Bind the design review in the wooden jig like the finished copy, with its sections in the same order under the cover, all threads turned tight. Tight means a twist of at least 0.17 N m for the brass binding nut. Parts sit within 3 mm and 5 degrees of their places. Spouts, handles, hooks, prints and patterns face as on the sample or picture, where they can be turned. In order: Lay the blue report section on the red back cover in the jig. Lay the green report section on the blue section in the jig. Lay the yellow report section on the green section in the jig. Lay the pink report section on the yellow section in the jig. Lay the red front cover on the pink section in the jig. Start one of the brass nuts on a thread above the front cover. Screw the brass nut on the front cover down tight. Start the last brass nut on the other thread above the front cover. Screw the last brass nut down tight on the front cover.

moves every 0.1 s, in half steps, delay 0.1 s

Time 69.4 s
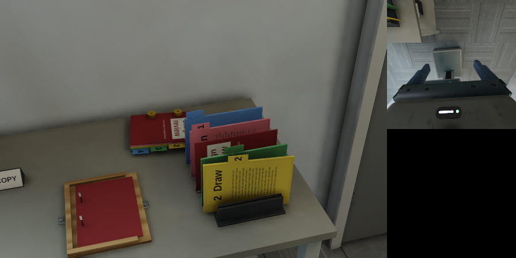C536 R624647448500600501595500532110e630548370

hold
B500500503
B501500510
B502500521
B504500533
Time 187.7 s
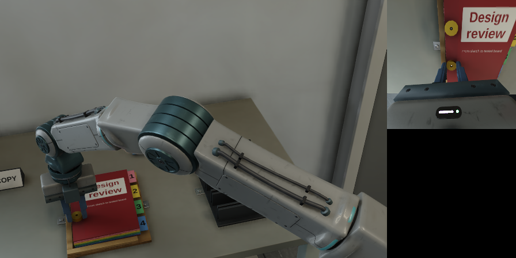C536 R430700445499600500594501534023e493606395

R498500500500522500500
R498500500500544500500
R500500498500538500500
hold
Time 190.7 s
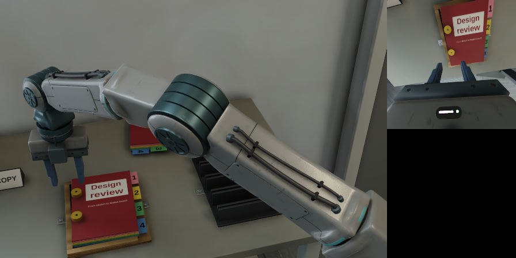C536 R430673445499600500599501513046e498595392

hold
hold
hold
hold
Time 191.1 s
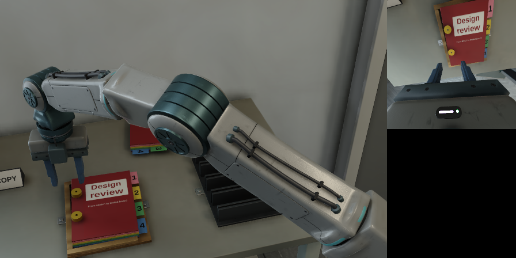C536 R430673445499600500599501513046e498595392

done
